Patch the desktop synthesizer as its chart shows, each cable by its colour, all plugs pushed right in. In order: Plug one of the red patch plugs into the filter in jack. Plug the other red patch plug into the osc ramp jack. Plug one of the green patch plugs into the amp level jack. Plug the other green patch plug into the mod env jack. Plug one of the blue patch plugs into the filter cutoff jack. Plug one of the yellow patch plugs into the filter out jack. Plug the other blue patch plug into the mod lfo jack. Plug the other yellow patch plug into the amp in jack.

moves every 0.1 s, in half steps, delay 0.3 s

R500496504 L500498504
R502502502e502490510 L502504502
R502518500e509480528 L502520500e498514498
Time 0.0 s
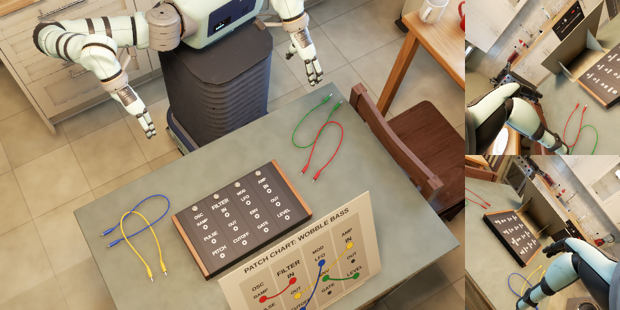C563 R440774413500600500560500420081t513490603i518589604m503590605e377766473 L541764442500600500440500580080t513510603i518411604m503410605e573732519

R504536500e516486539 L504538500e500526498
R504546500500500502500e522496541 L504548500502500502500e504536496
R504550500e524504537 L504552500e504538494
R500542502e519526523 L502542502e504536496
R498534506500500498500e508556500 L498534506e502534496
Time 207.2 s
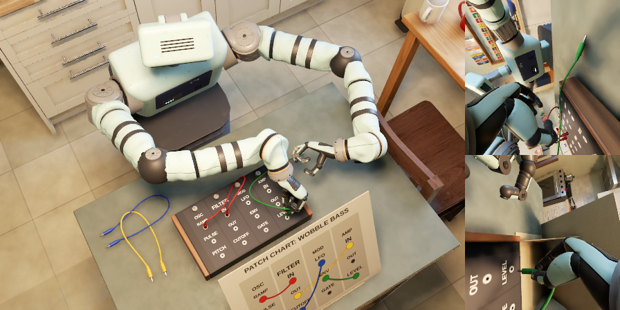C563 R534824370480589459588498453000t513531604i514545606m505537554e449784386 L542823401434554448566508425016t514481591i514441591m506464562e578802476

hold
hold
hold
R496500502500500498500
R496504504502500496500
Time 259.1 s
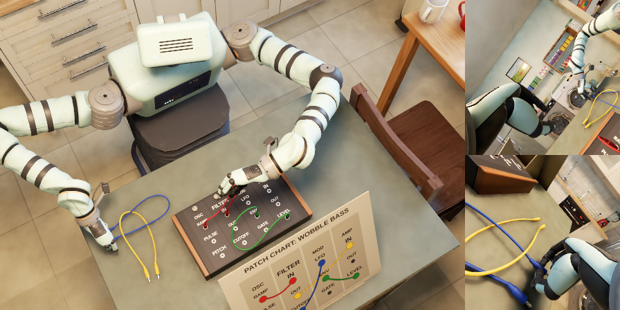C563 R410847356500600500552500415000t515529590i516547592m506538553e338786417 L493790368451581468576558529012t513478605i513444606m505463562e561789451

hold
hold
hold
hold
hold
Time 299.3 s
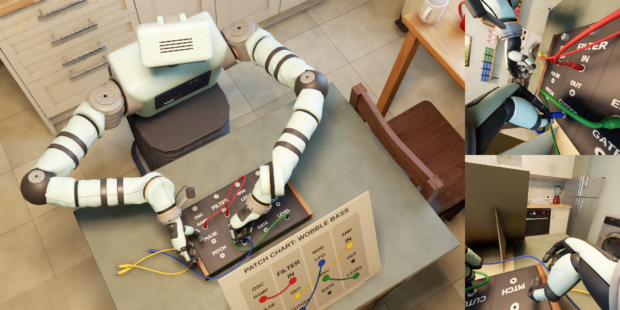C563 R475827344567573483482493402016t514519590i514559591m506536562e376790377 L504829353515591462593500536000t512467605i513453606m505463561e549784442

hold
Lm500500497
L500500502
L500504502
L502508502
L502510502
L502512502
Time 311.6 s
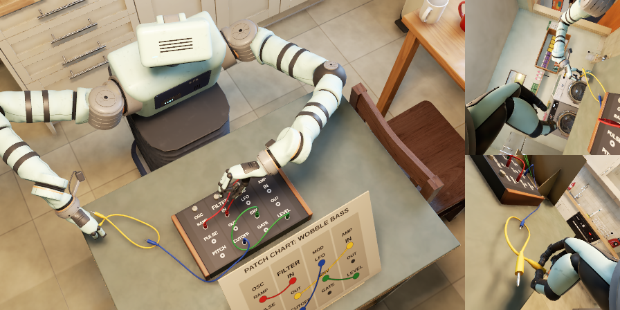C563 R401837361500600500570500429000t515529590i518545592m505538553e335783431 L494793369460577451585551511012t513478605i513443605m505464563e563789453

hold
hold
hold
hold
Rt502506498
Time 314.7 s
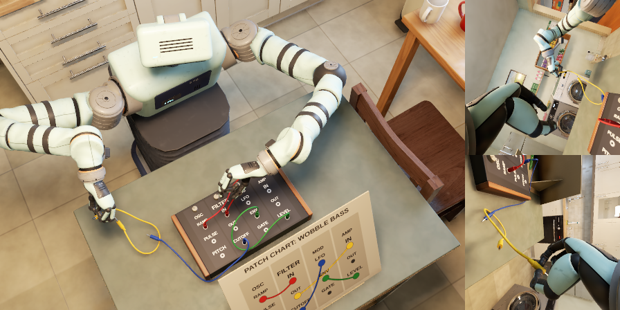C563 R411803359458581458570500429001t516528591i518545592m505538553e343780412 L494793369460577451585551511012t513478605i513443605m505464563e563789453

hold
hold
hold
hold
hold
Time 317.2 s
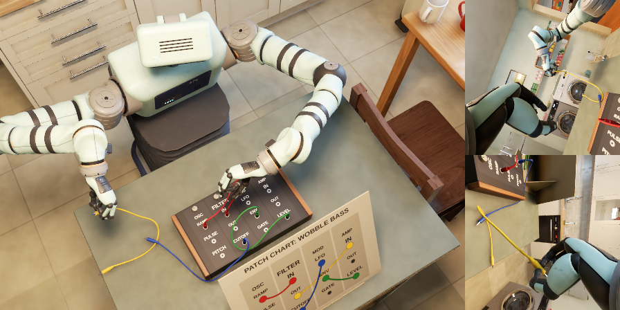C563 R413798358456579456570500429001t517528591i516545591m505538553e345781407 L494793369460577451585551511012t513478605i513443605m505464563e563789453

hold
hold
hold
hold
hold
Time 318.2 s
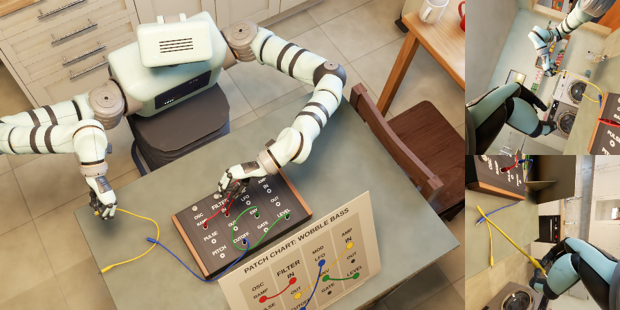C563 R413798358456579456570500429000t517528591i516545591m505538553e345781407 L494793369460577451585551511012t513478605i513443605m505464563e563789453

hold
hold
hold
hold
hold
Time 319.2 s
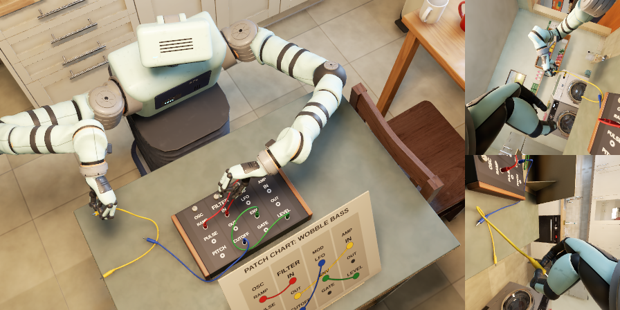C563 R413798358456579456570500429000t516529591i516546592m505538553e345781407 L494793369460577451585551511012t513478605i513443605m505464563e563789453

hold
hold
hold
hold
hold
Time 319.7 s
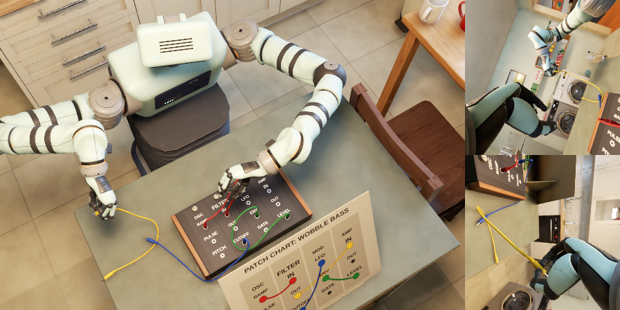C563 R413798358456579456570500429000t516529591i516546592m505538553e345781407 L494793369460577451585551511012t513478605i513443605m505464563e563789453

hold
hold
hold
hold
hold
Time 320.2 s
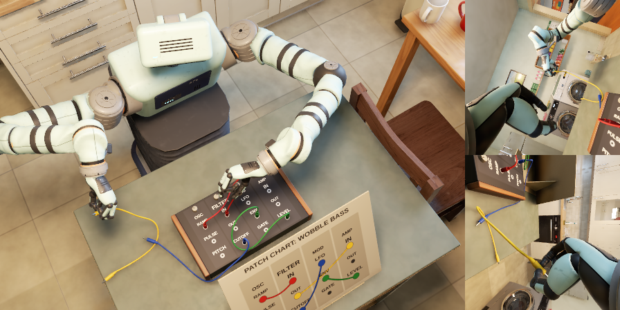C563 R413798358456579456570500429000t516529591i516546592m505538553e345781407 L494793369460577451585551511012t513478605i513443605m505464563e563789453

hold
hold
hold
hold
hold
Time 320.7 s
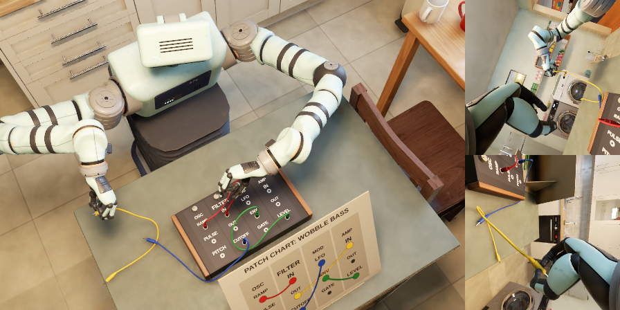C563 R413798358456579456570500429000t516529591i516546592m505538553e345781407 L494793369460577451585551511012t513478605i513443605m505464563e563789453

hold
hold
hold
hold
hold
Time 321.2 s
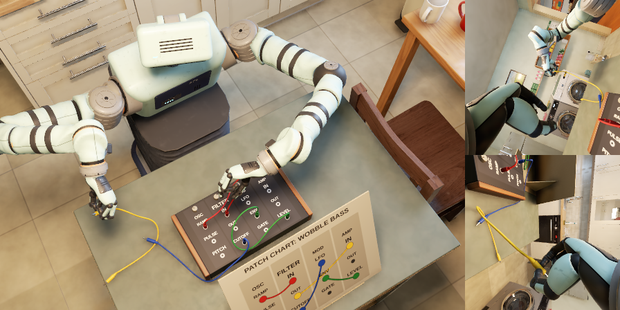C563 R413798358456579456570500429000t516529591i516546592m505538553e345781407 L494793369460577451585551511012t513478605i513443605m505464563e563789453

hold
hold
hold
hold
hold
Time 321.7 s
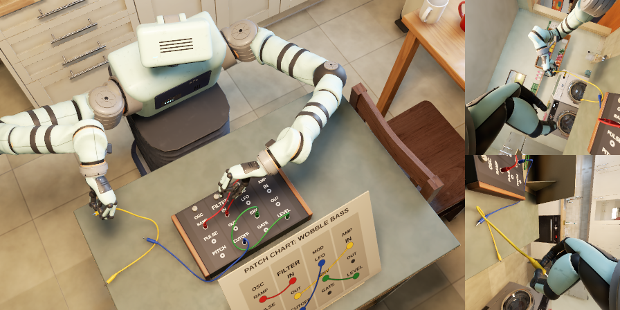C563 R413798358456579456570500429000t516529591i516546592m505538553e345781407 L494793369460577451585551511012t513478605i513443605m505464563e563789453

hold
hold
hold
hold
hold
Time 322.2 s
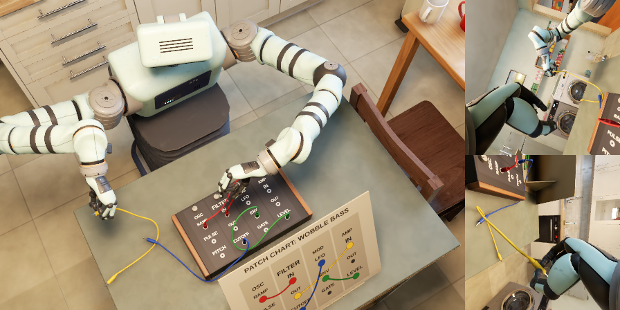C563 R413798358456579456570500429000t516529591i516546592m505538553e345781407 L494793369460577451585551511012t513478605i513443605m505464563e563789453

hold
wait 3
Rt499506497i501494497
hold
hold
hold
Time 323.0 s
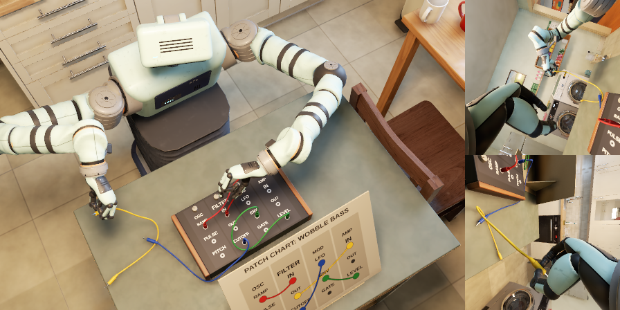C563 R413798358456579456570500429000t516529591i516546592m505538553e345781407 L494793369460577451585551511012t513478605i513443605m505464563e563789453

hold
hold
hold
hold
hold
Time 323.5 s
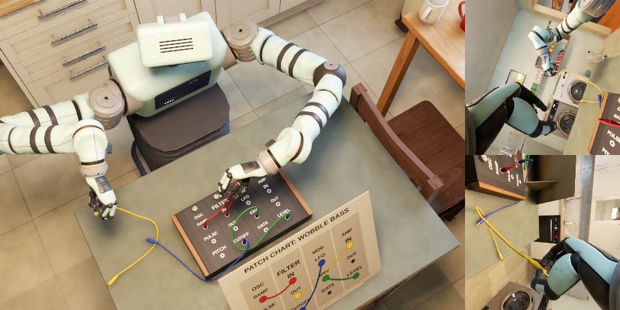C563 R413798358456579456570500429000t515529591i516546592m505538553e345781407 L494793369460577451585551511012t513478605i513443605m505464563e563789453

hold
hold
hold
hold
hold
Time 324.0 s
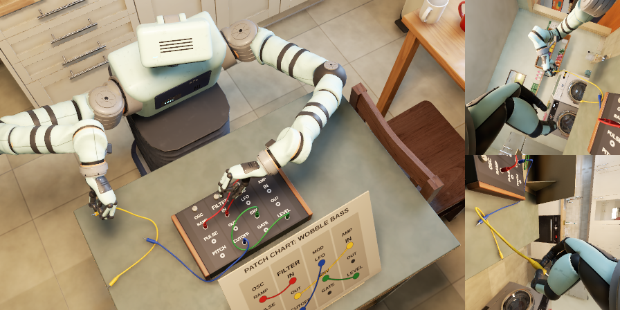C563 R413798358456579456570500429000t515529591i516546592m505538553e345781407 L494793369460577451585551511012t513478605i513443605m505464563e563789453

hold
hold
hold
hold
hold
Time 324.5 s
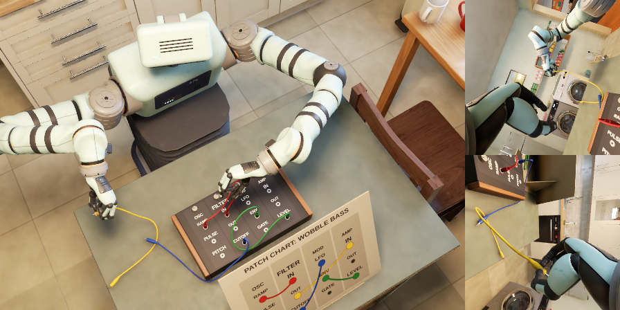C563 R413798358456579456570500429000t515529591i516546592m505538553e345781407 L494793369460577451585551511012t513478605i513443605m505464563e563789453

hold
hold
hold
hold
hold
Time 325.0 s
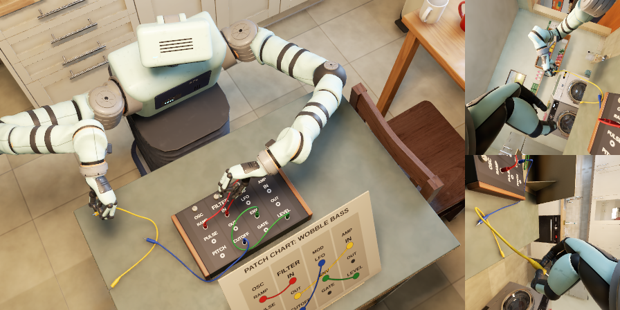C563 R413798358456579456570500429000t515529591i516546592m505538553e345781407 L494793369460577451585551511012t513478605i513443605m505464563e563789453

hold
hold
hold
hold
hold
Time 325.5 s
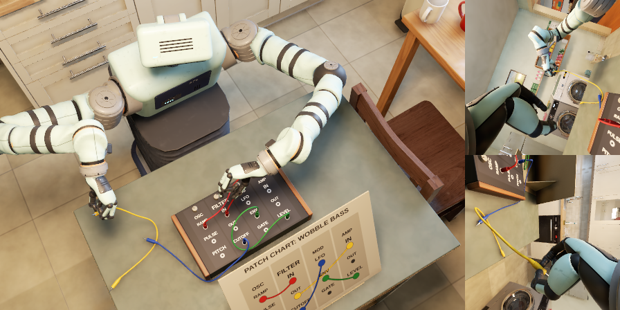C563 R413798358456579456570500429000t515529591i516546592m505538553e345781407 L494793369460577451585551511012t513478605i513443605m505464563e563789453

hold
hold
R502492502502502494500
R504490502503504486500
R508486502505504478500
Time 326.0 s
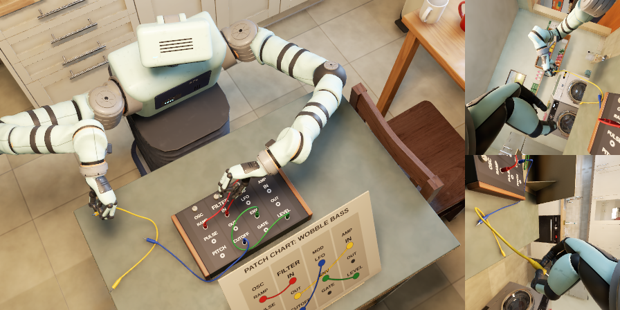C563 R413798358456579456570500429000t515529591i516546592m505538553e345781407 L494793369460577451585551511012t513478605i513443605m505464563e563789453

R512482503507506470500
R520482503507506466500
R528484503510506464500
R534486503512508464500
R540488504512508464500
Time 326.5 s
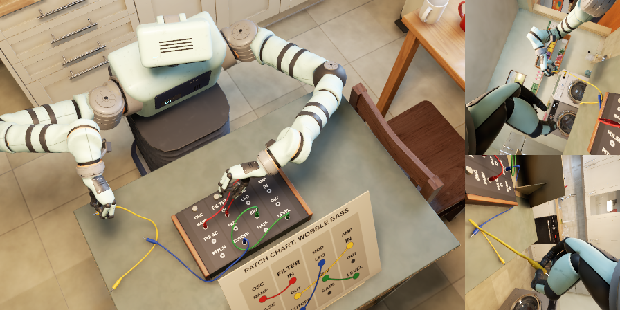C563 R415796358468586461567492426000t515529590i516546592m505538553e344780409 L494793369460577451585551511012t513478605i513443605m505464563e563789453

R546490504511506466500
R548492504513506467500
R550494506513508467500
R552494508513508467500
R556496508515506467500
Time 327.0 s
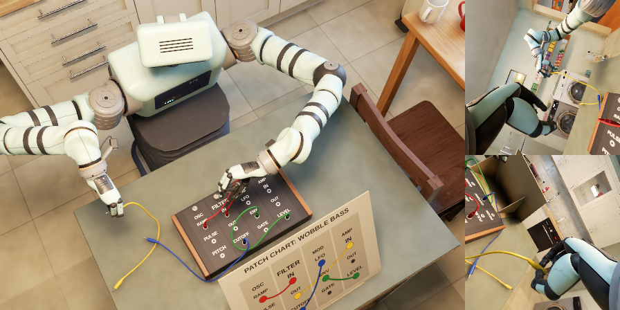C563 R425793359496596472557479420000t514529590i516546592m505538553e345781406 L494793369460577451585551511012t513478605i513443605m505464563e563789453

R556498506517506467500
R554498508517506469500
R554500508517506469500e521504475
R554500508519506469500
R550502508519506469500
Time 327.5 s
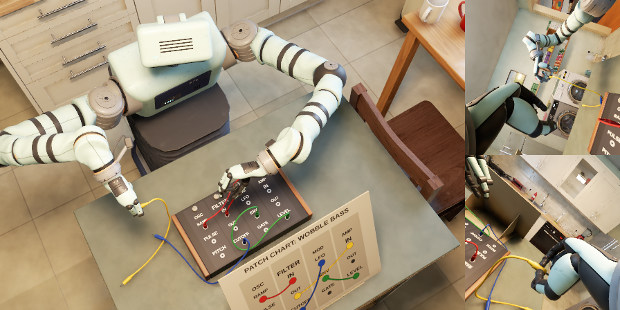C563 R441793360525596487543476413000t514529590i516546592m505538553e350782399 L494793369460577451585551511012t513478605i513443605m505464563e563789453

R548504508519506469500
R544504508519506471500 L498496504
R540504508521506471500 L490494508502500502500
R536506508523506471500 L475490511506498504500
R530508507523504471500 L453482516510498506500
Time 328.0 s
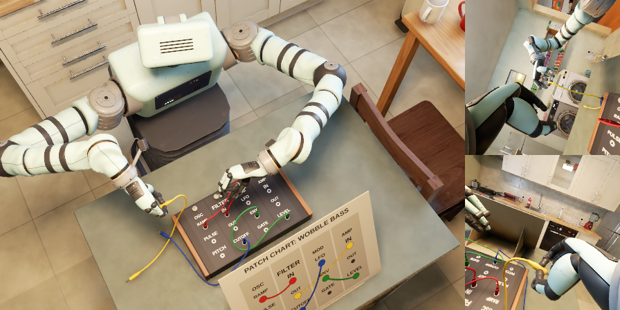C563 R456794362552586501531482407000t514529590i516546592m505538553e355784393 L494793369460577451585551511012t513478605i513443605m505464563e563789453

R524508507523504471500 L437476519512496511500
R518508505523504473500t502506497 L429478515512496511500
R516508505521504475500 L432482507512498511500
R512506505517504479500 L450490500510498508500
R508504502513502487500 L470496497506498506500
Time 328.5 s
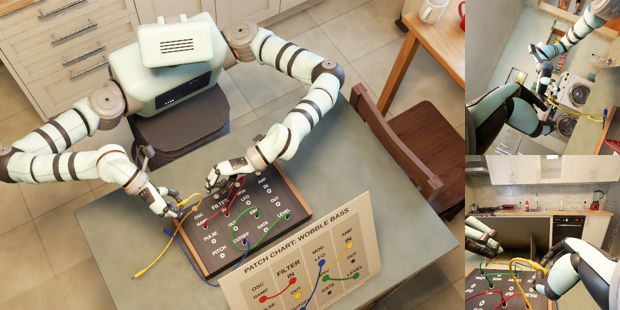C563 R466796364573567515523496403000t514529590i516546592m505538553e357787390 L484790372457578455582555516012t513478605i513443605m505464563e561786452

R504500504506500494500 L486496499
hold
hold
hold
hold
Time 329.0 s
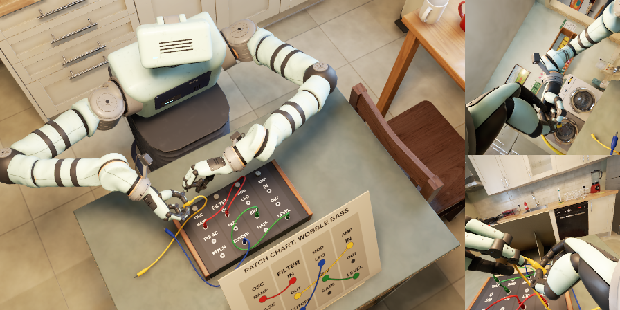C563 R469798364583551522521507403000t515529590i516546592m505538553e356788390 L472788371453579460578558522012t513478605i513443605m505464563e555783448

hold
hold
L500502496494496502500
L499508486490492506500
L499512482488492507500
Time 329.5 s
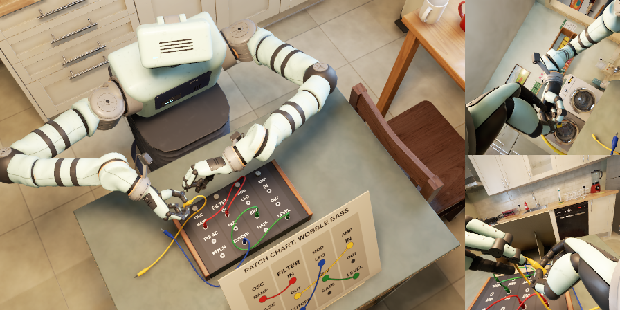C563 R469798364583551522521507403000t515529590i516546592m505538553e355788391 L472788371453578460578558522012t513478605i513443605m505464563e555783448

L499512482490492508500
L499508488494494504500
L500504494
L500500498
hold
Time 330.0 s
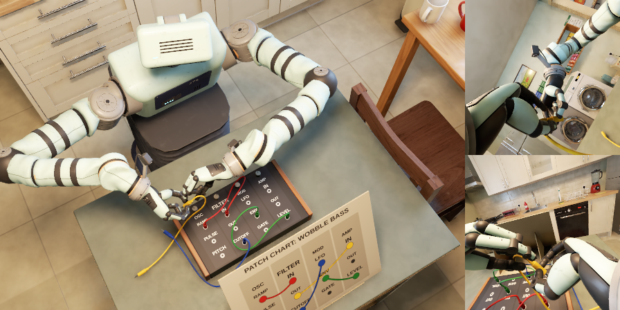C563 R469798364583551522521507403000t515529590i516546592m505538553e355788391 L472791367452573451574564521012t513478605i513443605m505464563e556787447

hold
hold
hold
hold
hold
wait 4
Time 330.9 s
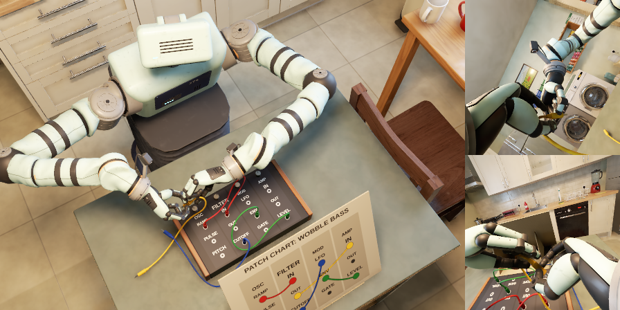C563 R469798364583551522521507403000t515529590i516546592m505538553e355788391 L471792365452572450574564521012t513478605i513443605m505464563e555787446

hold
hold
hold
hold
hold
Rt500505498i501493496
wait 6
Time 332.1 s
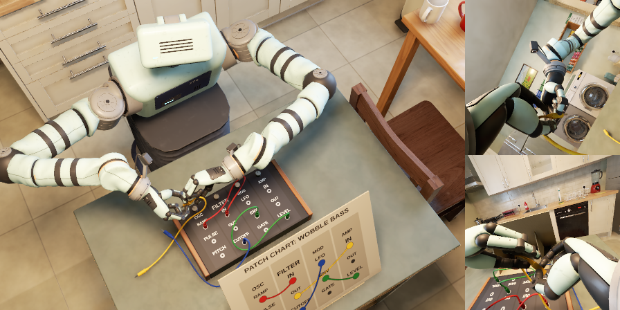C563 R469798364583551522521507403001t515528591i516545592m505538553e355788391 L471792365452572450574564521012t513478605i513443605m505464563e555787446

hold
hold
hold
hold
hold
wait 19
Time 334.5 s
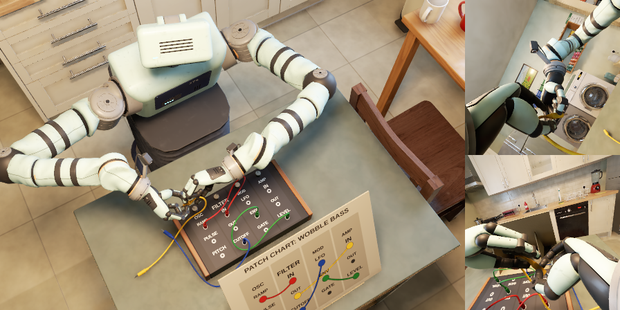C563 R469798364583551522521507403001t515528591i516545592m505538553e355788391 L471792365452572450574564521012t513478605i513443605m505464563e555787446

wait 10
Lt500497500i500501500
Lt500494500i500504500
hold
L502496502t500495500i500504500
Lt499495500i500504500
Lt499495500i500504500
Lt500494500i501505500
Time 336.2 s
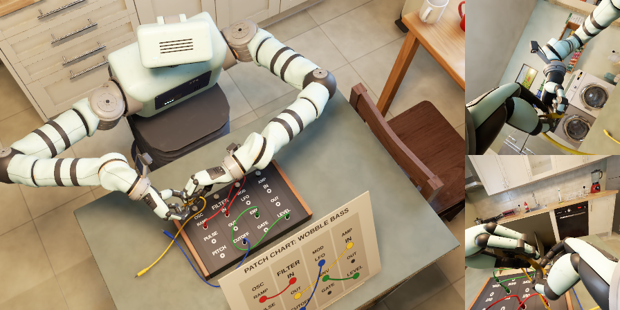C563 R469798364583551522521507403001t515528591i516545592m505538553e355788391 L471792365452572450574564521006t513474605i513446605m505464563e555787446

Lt500494499i500505500
Lt500499499i500505500
Lt500496499i500502499
Lt501491497i501507497m500500498
Lt501489497i501507497m500500497
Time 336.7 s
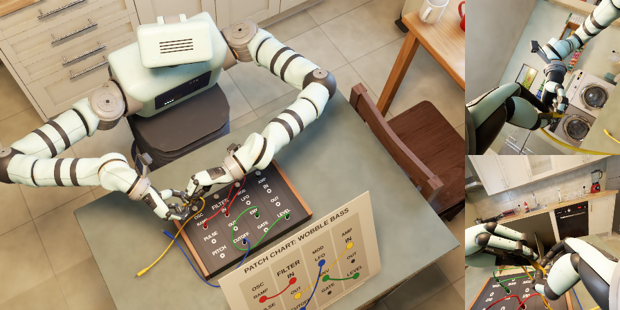C563 R469798364583551522521507403001t515528591i516545592m505538553e355788391 L472791365452572450574564521000t513468605i513452606m505464563e555787446

hold
Lm500500497
Lm500500497
hold
Lt501494498i501505498m500500497
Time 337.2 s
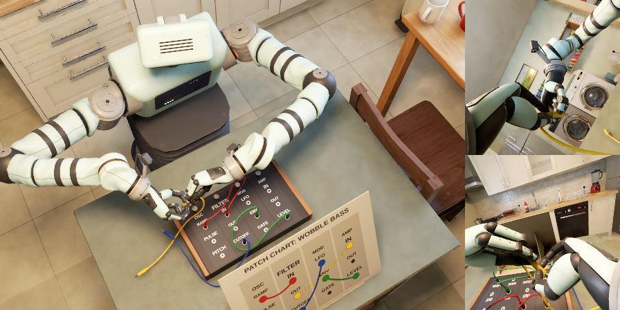C563 R469798364583551522521507403001t515528591i516545592m505538553e355788391 L472791365452572450574564521000t512467605i513453605m505464560e555787446

Li501504499
Lm500500499
hold
Lm500500501
hold
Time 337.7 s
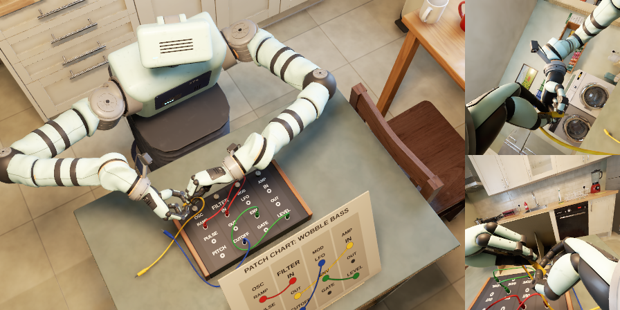C563 R469798364583551522521507403001t515528591i516545591m505538553e355788391 L472791365452572450574564521000t512467605i514452605m506463556e555787446

hold
L500496506t500495499i500504499m500500501
Lt501500499i500501499m500500502
Lt500506500i499496500m500500504
Rt501507497i501495497 L500498504t500508500i499495500m500500504
Lt500507500i499495500m500501503
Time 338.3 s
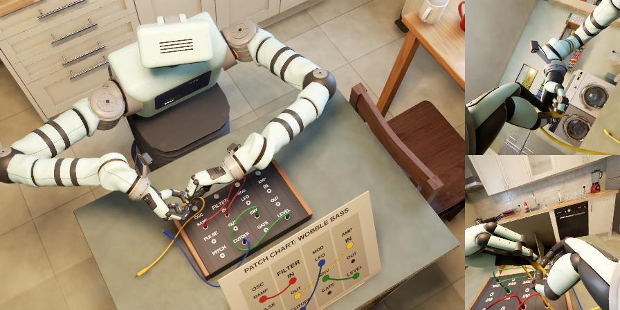C563 R469798364583551522521507403001t515528591i516545591m505538553e355788391 L472791365452572450574564521000t512467605i514452606m506463557e556787446

Lt501505500m500500502
Lt501502500
hold
hold
hold
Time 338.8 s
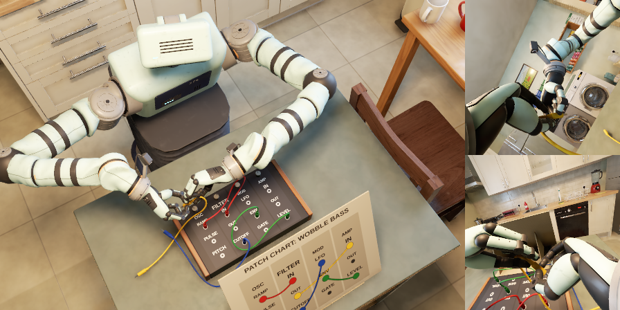C563 R469798364583551522521507403001t515528591i516545591m505538553e355788391 L471792365452572450574564521006t512475605i513447605m506464562e556787446

hold
hold
hold
hold
hold
hold
